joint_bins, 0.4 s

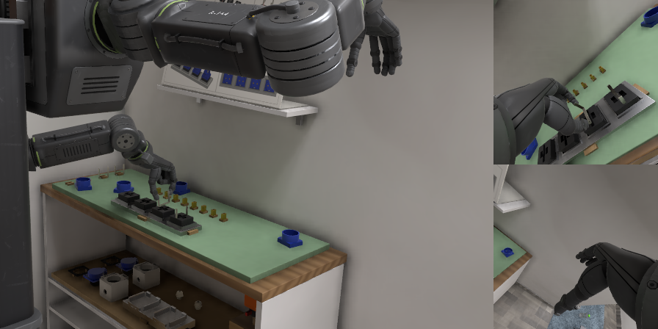R joints -61 82 87 124 85 -81 26, 400 -405 455, 0 0 -100, 100 0 0, 81, tips 13 -10 103, 18 89 104, 3 90 105, -11 90 102, -24 88 86. L joints -15 15 -24 121 -13 -64 31, 393 128 88, 10 0 -100, -100 0 -10, 18, tips 13 -18 104, 13 -61 105, 5 -37 57, -8 -35 51, -18 -34 46. Torso joints 919. Base. Camera -501 -945 550, 72 64 -26, 68 -73 6

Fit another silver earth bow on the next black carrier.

128 128 128 128 128 128 128 255 128 128 128 128 128 128 128 128 128 128 128 128 128 128 128 131 125 128 123 126 123 128 11 128 128 128 128 128 128 128 128 128 128 128 128 128 128 128 128 128 128 128
